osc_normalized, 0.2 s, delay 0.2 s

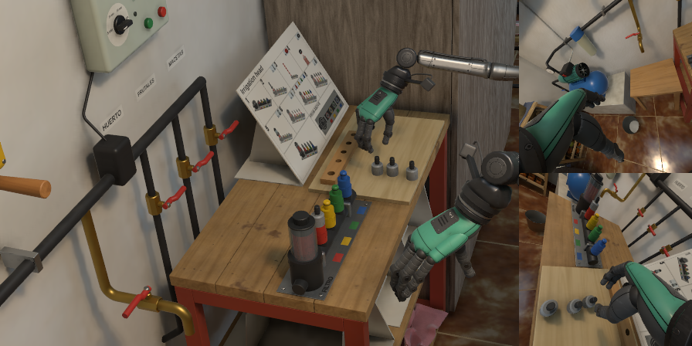R 443 -467 862, 3 0 -100, 84 54 3, 38, tips 15 20 124, 24 73 125, 6 73 125, -10 40 66, -21 39 60. L 427 305 1075, 0 0 -100, -99 -17 0, 96, tips 15 12 123, 21 -106 124, 4 -106 125, -13 -107 122, -28 -104 102. Base. Camera 594 1346 1970, 7 -84 -54, -99 -1 -11

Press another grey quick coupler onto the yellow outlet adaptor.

[-0.001, -0.003, -0.005, 0.000, 0.000, 0.000, 0.21, 0.000, 0.000, 0.000, 0.000, 0.000, 0.000, 0.000, 0.000, 0.000, 0.000, 0.000, 0.000, 0.000, 0.000, 0.000, 0.000, 0.000, 0.000, 0.000, 0.000, 0.000, -1.00, 0.000, 0.000, 0.000, 0.000, 0.000, 0.000, 0.000, 0.000, 0.000, 0.000, 0.000, 0.000, 0.000, 0.000, 0.000, 0.000, 0.000, 0.000]
